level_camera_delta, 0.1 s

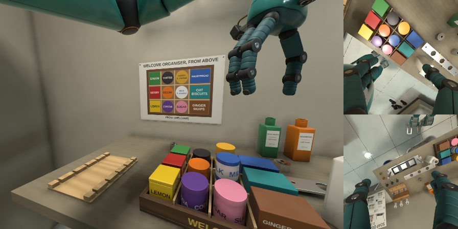R 470 -209 -7, 0 100 1, -76 -1 65, 126, tips 0 -75 146, 12 74 147, -12 74 147. L 162 -20 198, -1 100 0, 95 0 30, 94, tips 0 56 145, 12 -55 146, -12 -55 146. Base. Head 40 8. Camera 218, 0 14 99, 100 0 0

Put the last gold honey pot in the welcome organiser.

done
